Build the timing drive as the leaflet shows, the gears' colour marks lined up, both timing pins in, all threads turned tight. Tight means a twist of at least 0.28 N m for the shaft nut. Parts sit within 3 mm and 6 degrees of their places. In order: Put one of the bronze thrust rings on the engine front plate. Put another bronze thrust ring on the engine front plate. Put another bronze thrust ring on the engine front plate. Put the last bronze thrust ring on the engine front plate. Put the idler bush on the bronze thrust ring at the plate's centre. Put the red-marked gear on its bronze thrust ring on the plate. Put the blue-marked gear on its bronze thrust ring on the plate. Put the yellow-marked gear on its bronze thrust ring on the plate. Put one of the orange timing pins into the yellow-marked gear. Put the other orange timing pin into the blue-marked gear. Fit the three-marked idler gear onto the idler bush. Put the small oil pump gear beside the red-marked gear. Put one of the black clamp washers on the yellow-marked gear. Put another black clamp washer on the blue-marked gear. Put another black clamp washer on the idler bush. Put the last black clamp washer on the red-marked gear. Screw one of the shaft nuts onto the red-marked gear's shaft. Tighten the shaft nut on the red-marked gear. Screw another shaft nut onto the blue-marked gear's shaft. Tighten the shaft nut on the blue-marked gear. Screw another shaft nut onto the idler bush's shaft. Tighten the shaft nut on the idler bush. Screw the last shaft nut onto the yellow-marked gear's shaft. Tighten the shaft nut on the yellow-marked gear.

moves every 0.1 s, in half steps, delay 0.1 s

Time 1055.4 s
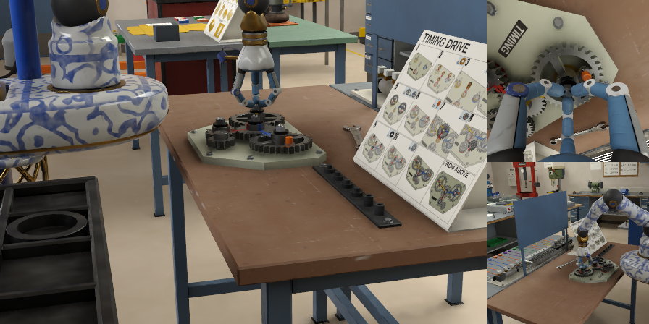C517 R503600696500600500591500542014t500485632i513507632m487507632e444481700

R498504501501616502500
R498504501500616500500e481532530
R498504501500616500500
R499504503500616500500e481532526
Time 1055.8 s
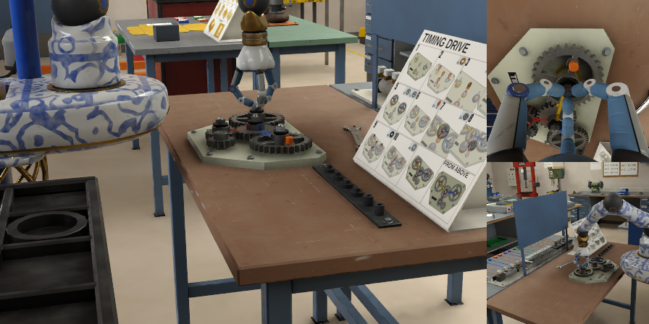C517 R503600696500600500592500461014t500485632i513508632m487508632e440486706

R499504503501616502500
R499504503500616500500e485532522
R498504501500616500500
R499504503500616500500i497497497m504496496e486530520
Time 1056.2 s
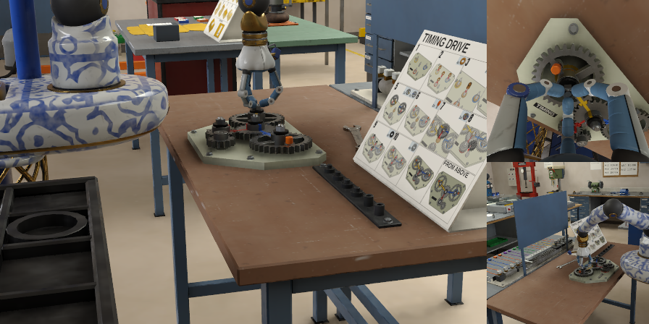C517 R503600696500600500533500406014t500486632i513508632m487508632e437492711

R499504503501618502500
R499502503500616500500e487530517
R499502503500612500500t500502500i497497498m503497498
R498502501500588500500t500501500i499499500m501499500
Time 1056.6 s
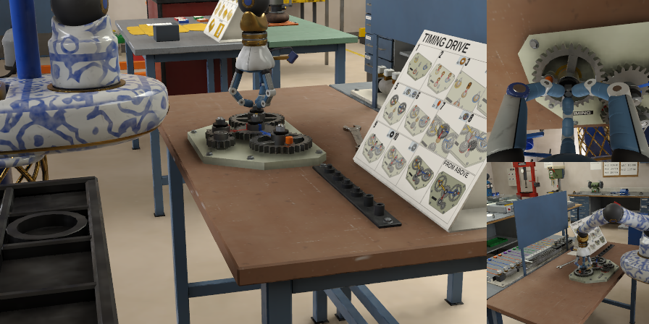C517 R503600696500600500452500412014t500486632i514508632m488507632e435497714

R500502500500556500500t500499500i500501500m499501500e494518508
R500502500500514500500t500498500i501501500m498501500
R501502502500474500500t500498500i502501500m498502500
R500502500500432500500t500497500i502502500m497502500
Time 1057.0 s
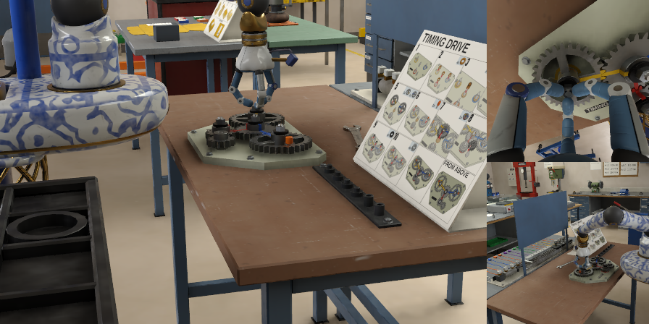C517 R503600696500600500429500430016t500484632i514508632m487508632e433501716

R500502500500400500500t500496500i504503500m496502500e509478488
R500500500500386500500t500496500i504503500
R500498500500386500500i503501501m497501501e509480488
R499498498499386498500i501500501
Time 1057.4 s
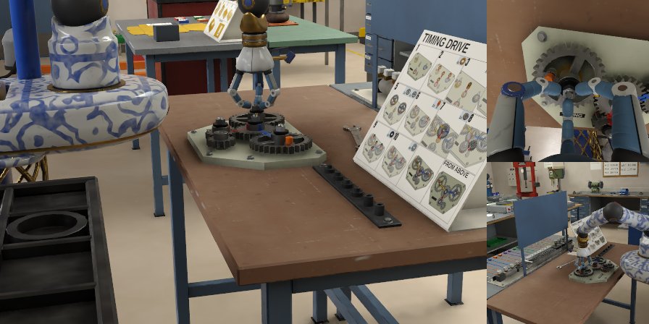C517 R503600696500600500492500400025t500480632i518511632m483510632e435496713

R499500498499386498500
R502500499500384500500e515474482
R502500499500384500500
R500500500500386500500
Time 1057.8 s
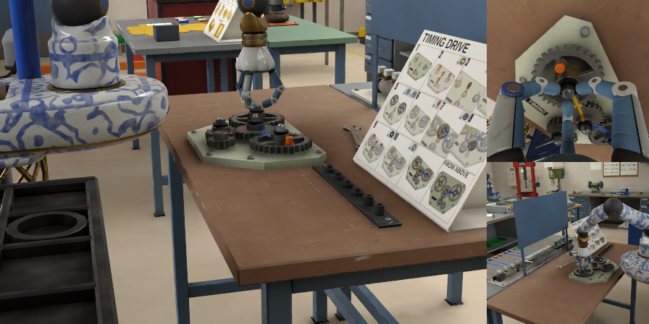C517 R503600696500600500568500427027t500479632i519511633m482510633e438491710

R499498498500384500500e515474478
R500498500500384500500
R500500500500384500500
R500500500500386500500e519474474
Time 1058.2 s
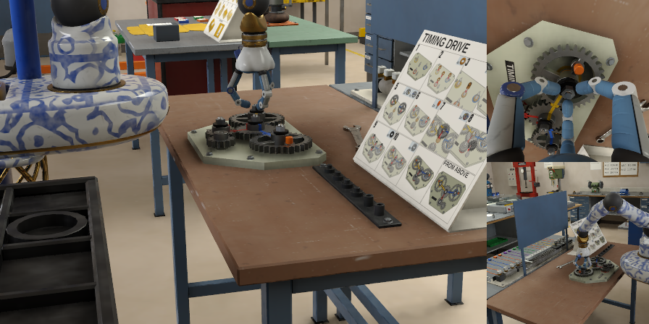C517 R503600696500600500600500502027t500479632i519511633m482510633e441486705

R500500500500386500500
R498500501500386500500
R500498500500386500500e520478472
R501498497500384500500
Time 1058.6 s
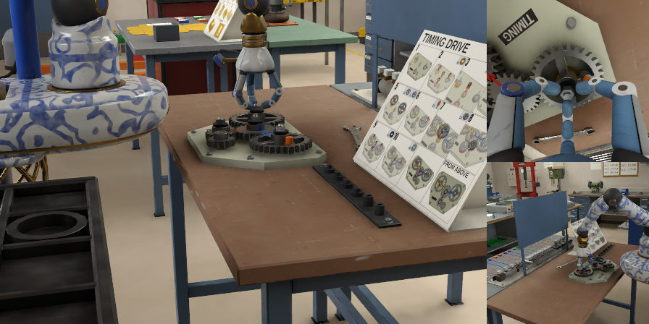C517 R503600696500600501566500575027t500479632i519511633m482510633e446480699

R500500500499384498500
R500500500499386498500e519482470
R499498498500386500500
R499498498500386500500
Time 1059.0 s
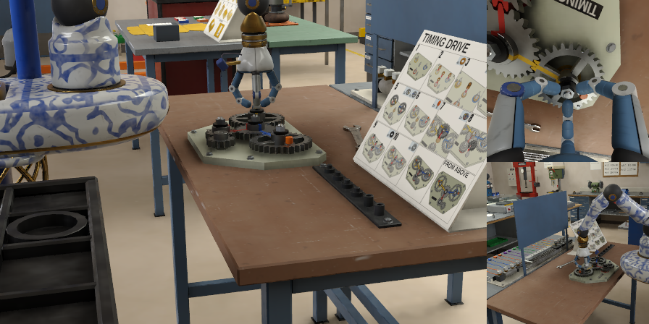C517 R503600696500600500487500599027t500479632i519511633m482510633e450476692

R502498499500386500500e521486469
R500500500500386500500
R498500501500390500500t500503501i497498500m503499500
R499500498500414500500t500505501i495497500m504498500
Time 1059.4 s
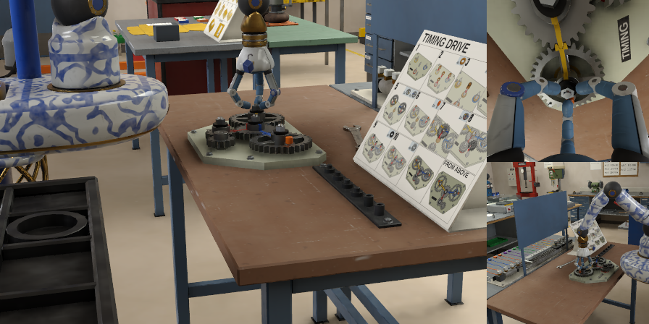C517 R503600696500600500418500557027t500479632i519511633m482510633e455473685

R500500500500444500500t500505500m505498500
R500500500500472500500t500504500i495497500m504497500
Rt500499500i495497500m504497500
Rt500500499i499500499m501500499
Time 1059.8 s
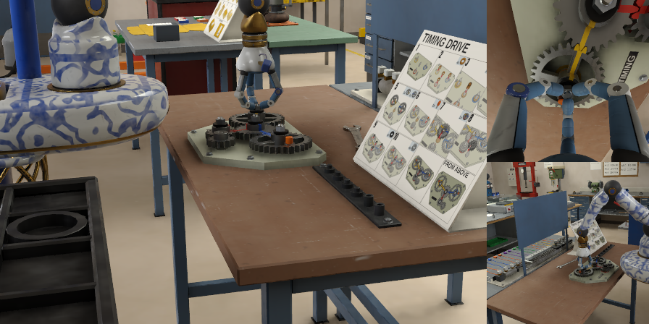C517 R503600696500600500403500524016t500484633i514508633m486508633e458471681

R500500500t500503498i497498497m504498497
R500500500500504500500t500507496i493496494m508496494
R500500500500522500500t500510494i487492490m513492490e490504514
R500500500500548500500t500512492i484491487m516491487
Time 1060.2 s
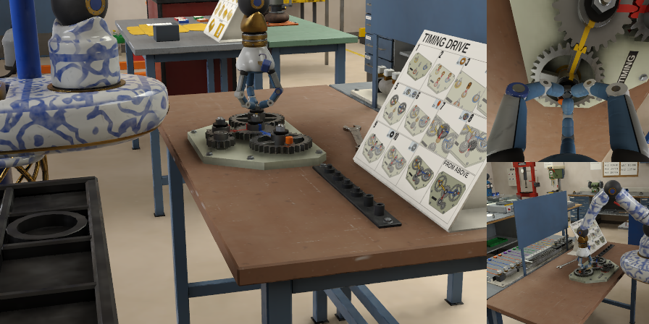C517 R503600696500600500404500527014t500485632i512507632m487507632e458471681

R500500500500578500500m516490487
R500500500500602500500t500513491m517490486
R500500500500612500500i483490486e477514536
R500500500500614500500m518489485
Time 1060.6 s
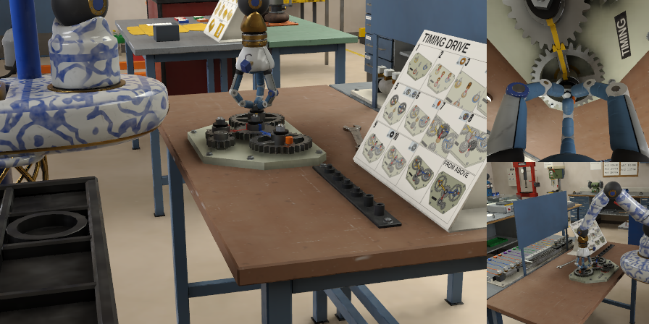C517 R503600696500600500436500577014t500485632i512507632m487508632e455473685

R500500500500614500500
R500500500500614500500e478520535
R500500500501614502500
R500500500501614502500e478524535
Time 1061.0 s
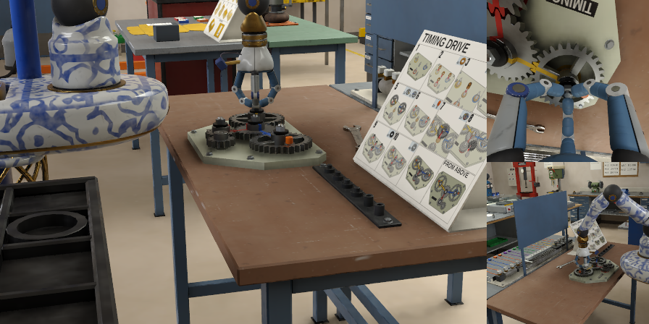C517 R503600696500600500514500599014t500485632i512507632m487507632e450476693

R500500500500614500500
R500500500500614500500
R500500500500614500500e479526531
R500500500500616500500
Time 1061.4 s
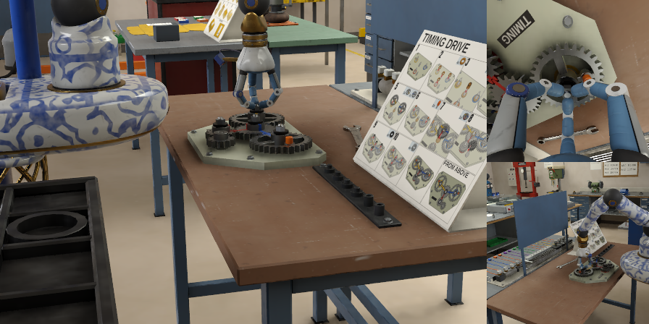C517 R503600696500600500583500556013t500485632i512507632m487507632e445481700

R498500501500614500500e479528531
R498500501500614500500
R498500501500614500500e481528526
R498500501500616500500
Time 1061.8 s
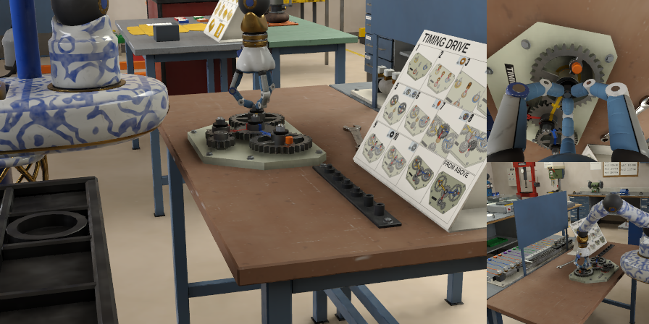C517 R503600696500600500597500475013t500485632i512507632m487507632e441486706

R499500503500616500500e483530523
R499500503500612500500
R499500503500600500500e487524517
R499500503500588500500
